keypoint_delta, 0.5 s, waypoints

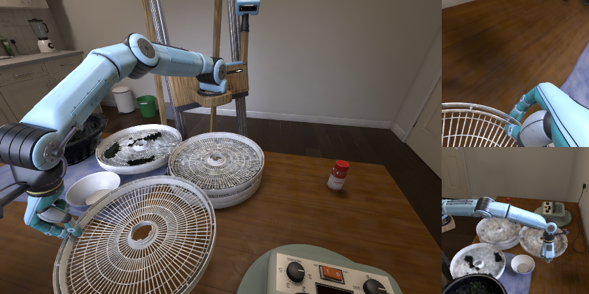R -358 418 290, 39 92 4, -92 39 1, 6, tips 15 36 123, 18 57 124, 8 57 123, -10 43 56, -22 42 51. Camera 500, -1 54 84, 100 2 0

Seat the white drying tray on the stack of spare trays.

R535454571499500492509496491t506539477i502482491m498484492r500500500l501500500
